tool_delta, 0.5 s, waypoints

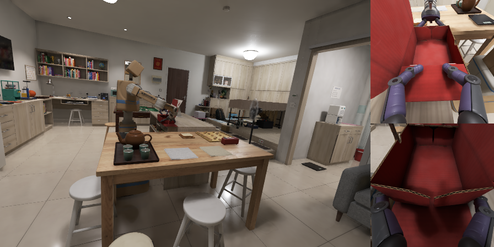R -175 364 1834, -30 57 77, 93 1 36, 126, tips 0 -87 137, 0 87 137. L -251 299 2029, 31 49 -81, -93 -1 -36, 40, tips 0 30 146, 0 -27 146. Base. Camera 386, 2 19 98, 100 -9 0

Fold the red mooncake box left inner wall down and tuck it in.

R500502501500500500500t500510505i500482508 L499498499500500500504t500499501i500496502 B500500500
